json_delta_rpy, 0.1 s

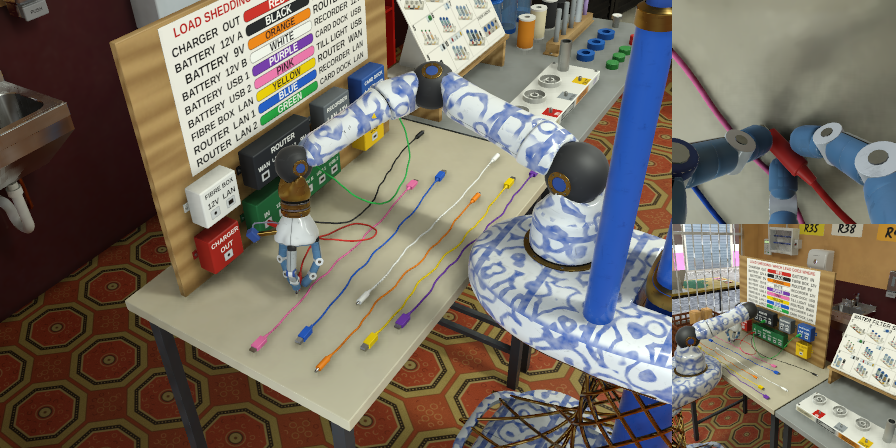R 503 302 17, -12 26 -96, 41 -86 -29, 13, tips 0 -17 146, 12 6 147, -11 6 147. Base. Camera -273 1089 975, 52 -61 -60, -80 -60 -8

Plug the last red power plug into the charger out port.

{"arm": {"position": {"x": 0.4, "y": -0.3, "z": 2.1}, "rotation": {"roll": 0.8, "pitch": 0.4, "yaw": 0.0}, "grip": 0.00}}
